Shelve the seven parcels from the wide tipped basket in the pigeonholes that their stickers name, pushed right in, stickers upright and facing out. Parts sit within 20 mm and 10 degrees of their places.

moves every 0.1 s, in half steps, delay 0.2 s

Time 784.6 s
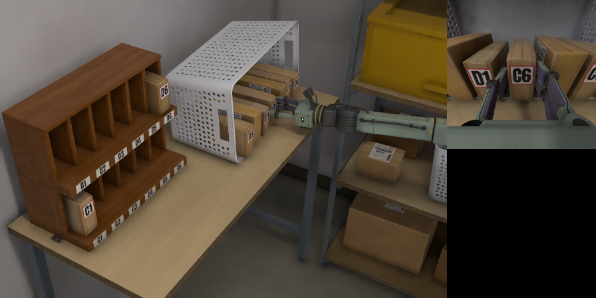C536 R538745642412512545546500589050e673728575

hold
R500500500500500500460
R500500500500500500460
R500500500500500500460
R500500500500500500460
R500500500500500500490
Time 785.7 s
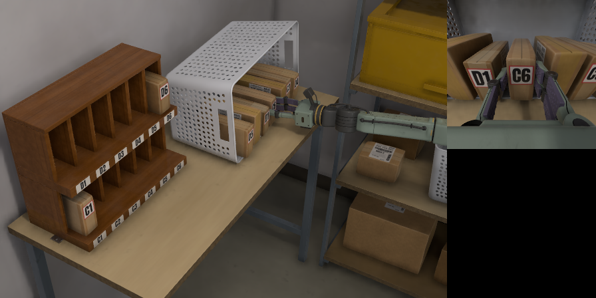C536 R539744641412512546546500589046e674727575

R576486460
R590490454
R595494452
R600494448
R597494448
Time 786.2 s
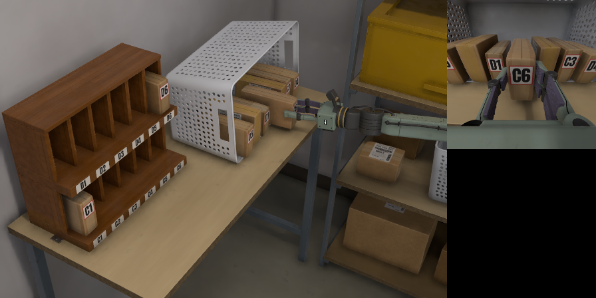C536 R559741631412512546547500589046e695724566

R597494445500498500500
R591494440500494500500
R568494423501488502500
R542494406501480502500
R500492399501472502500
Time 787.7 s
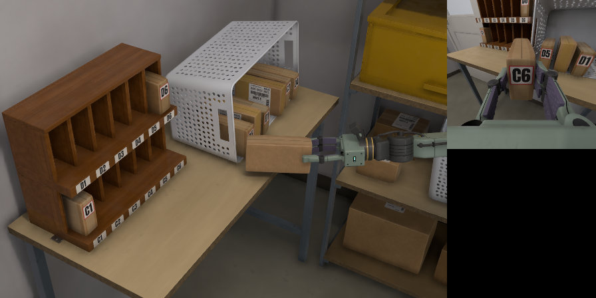C536 R556738572401513508508500600046e708717558

R398494465500528503500
R395494467500532503500
R395494473501534502500
R395494473501534502500
R397496473500534503500
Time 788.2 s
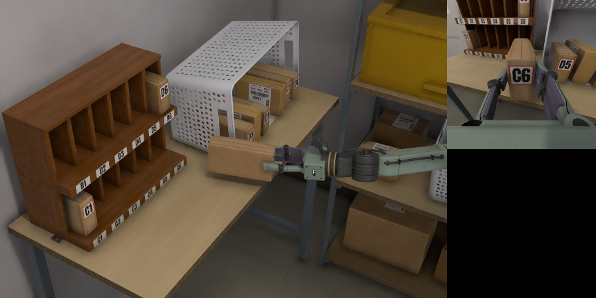C536 R530737562405513529530500596046e678737570

R420496478500528503500
R442496483501522502500
R471496493
hold
hold
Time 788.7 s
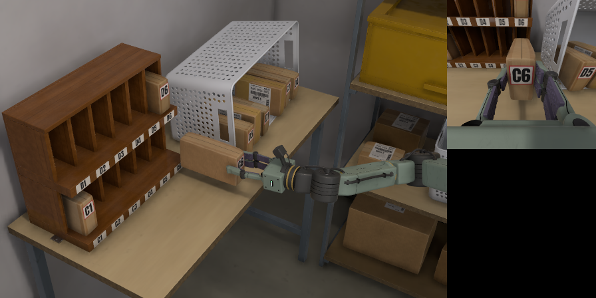C536 R509736556415512552552500585046e638749570

hold
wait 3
R498498501
hold
hold
hold
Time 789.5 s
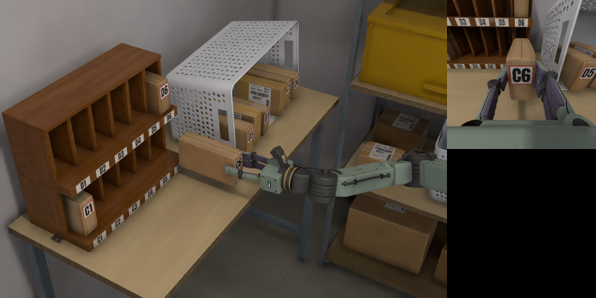C536 R508736556415512552552500585046e636749569

R480500514
R458502527
R440502537
R433500538
R437500537
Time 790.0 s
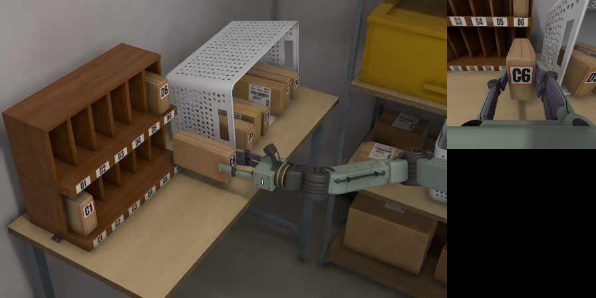C536 R503736560415512552552500585046e634748569

R444502533500500503500
R449502532
R449500532501500502500
R441502536
R437502539
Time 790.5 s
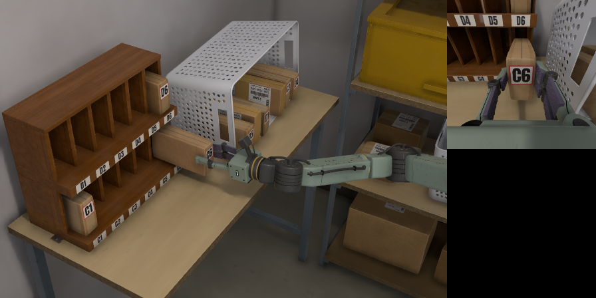C536 R488737569415512552552500585046e624745569

R431504542
R429502543
R438502538
R450502531
R464502522
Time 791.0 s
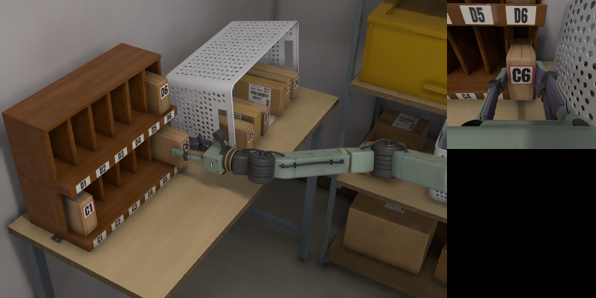C536 R470738579415512552552500585046e612739567

R475502513
R488500507
hold
hold
R500500500500500500510
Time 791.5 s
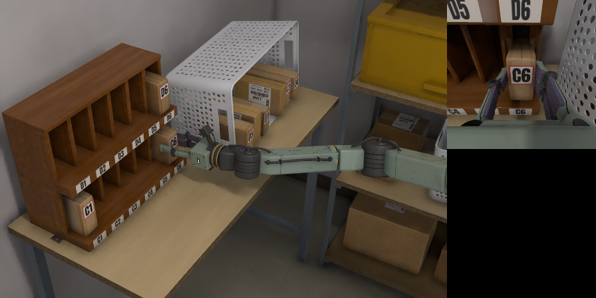C536 R463739584415512552552500585046e605736565

R500500500500500500505
hold
hold
R503500497
R523500487
R547500472
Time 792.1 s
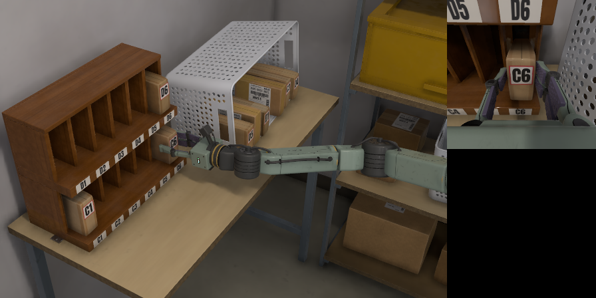C536 R463739584415512552552500585051e605736565

R574500457
R590502449
R601500450
R603502459
R608502470
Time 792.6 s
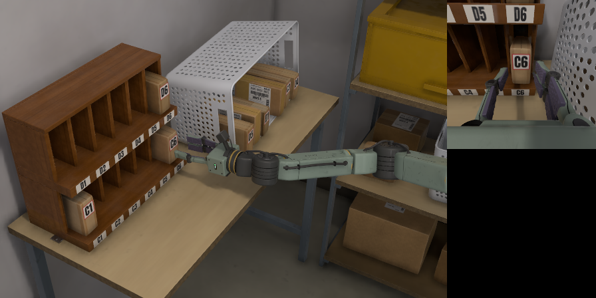C536 R477739576415512552552500585051e616742568

R611502481
R611500496
R612502513
R605502533
R603502550
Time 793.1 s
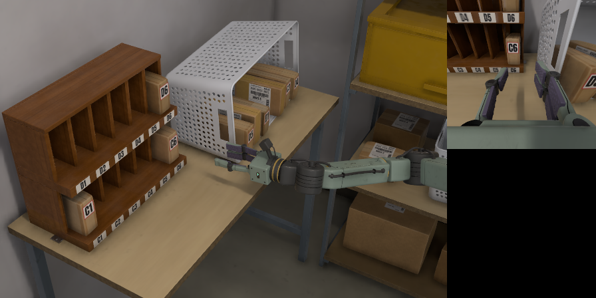C536 R505739569415512552552500585051e640749570

R593502566e619486490
R586502579e612478488
R574504589e599470488
R565502594e585464490
R558502598e570460491
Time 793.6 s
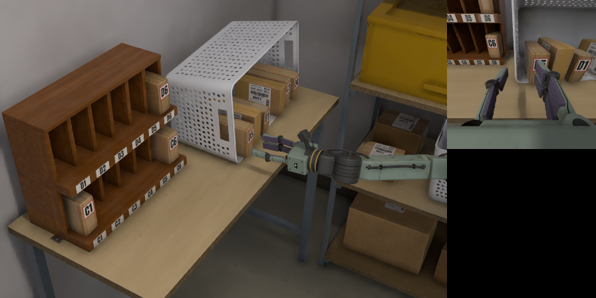C536 R532739584415512552552500585051e674745568

R553502602e559460493
R551502606e549458496
R548502605e537460498
R547502604e528462500
R547502604e523462502
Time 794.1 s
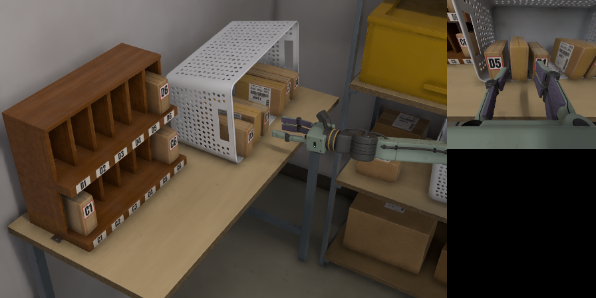C536 R545740607415512552552500585051e686737566

R547504604e515462506
R548502608500500500500e509462508
R548502605e500466510
R546502602e496468511
R546502602
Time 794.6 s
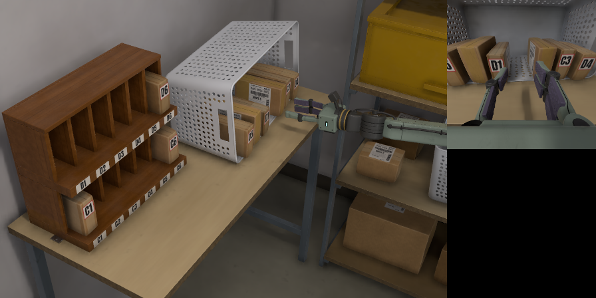C536 R557740635415512552552500585051e692727567

R546504602499500498500
R546502602
R545502598500500500500e471476519
R538502583
R528502560
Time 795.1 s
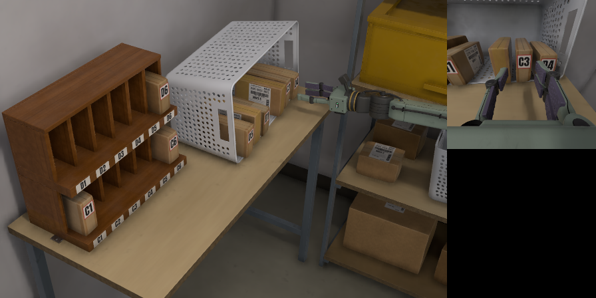C536 R568741661415512551551501586051e688720571

R514500530
hold
R498500501
hold
hold
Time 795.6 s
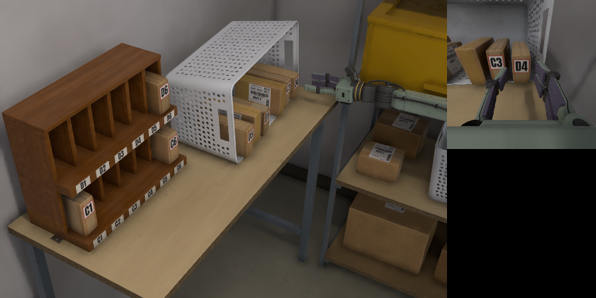C536 R574741674415512551551500586051e683717574

hold
R483512511500500500504
R468522521500498500500
R459524526
R464516525
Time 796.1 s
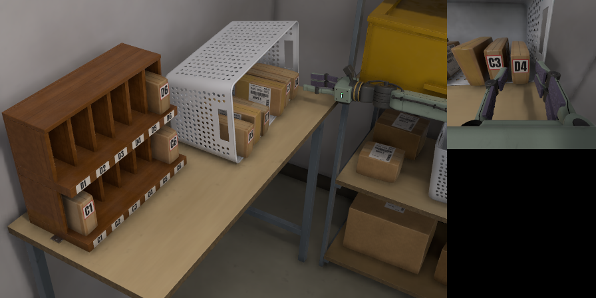C536 R572743676415512551551500586055e682717575

R465508521
R464506519
R465506521
R470506517
R481502511
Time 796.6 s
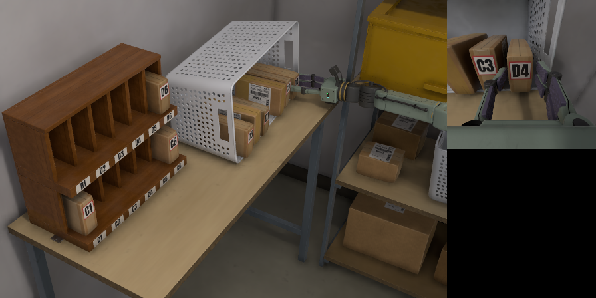C536 R563746681414512550550501587055e668720579

hold
hold
hold
R500500500500500500460
R500500500500500500460
R500500500500500500460
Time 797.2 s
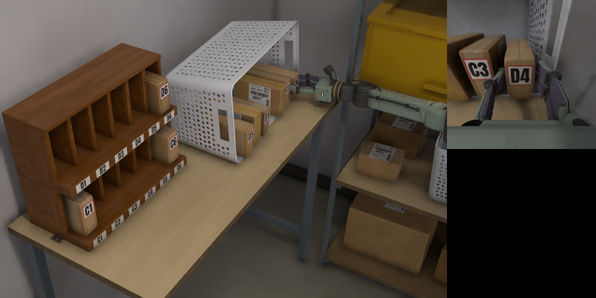C536 R560746683414512550550500586055e662721580

R500502500500500500460
R500502500500500500490
R500502500500500500490
R503500497500500500490
R517492489
